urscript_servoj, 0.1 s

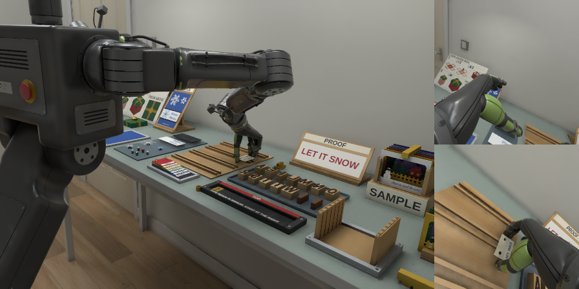R joints 91 43 -116 96 -135 57 -90, 566 -240 840, 1 0 -100, 96 -26 1, 61, tips 15 9 125, 24 85 125, 6 85 126, -10 40 66, -21 39 59. L joints 42 29 -8 135 34 -88 79, 495 151 1175, 51 -69 -51, -86 -43 -26, 96, tips 15 12 123, 21 -106 124, 4 -106 125, -13 -107 122, -28 -104 102. Torso joints 412. Base. Camera -461 -714 1229, 83 48 -30, 51 -86 4
servoj([1.5799, 0.7570, -2.0283, 1.6725, -2.3584, 0.9926, -1.5701]) # right
rq_move(93) # right
set_thumb([0.015, 0.009, 0.125]) # right
set_index([0.024, 0.085, 0.125]) # right
set_middle([0.006, 0.085, 0.126]) # right
set_ring([-0.010, 0.040, 0.066]) # right
set_little([-0.021, 0.039, 0.059]) # right
servoj([0.7326, 0.4995, -0.1413, 2.3499, 0.5978, -1.5363, 1.3749]) # left
rq_move(0) # left
set_thumb([0.015, 0.012, 0.123]) # left
set_index([0.021, -0.106, 0.124]) # left
set_middle([0.004, -0.106, 0.125]) # left
set_ring([-0.013, -0.107, 0.122]) # left
set_little([-0.028, -0.104, 0.102]) # left
set_torso([0.412])
set_base([0.000, 0.000, 0.0000])

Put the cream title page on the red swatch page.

servoj([1.5830, 0.7682, -2.0266, 1.6780, -2.3552, 0.9794, -1.5805]) # right
rq_move(94) # right
set_index([0.024, 0.084, 0.125]) # right
set_middle([0.006, 0.084, 0.126]) # right
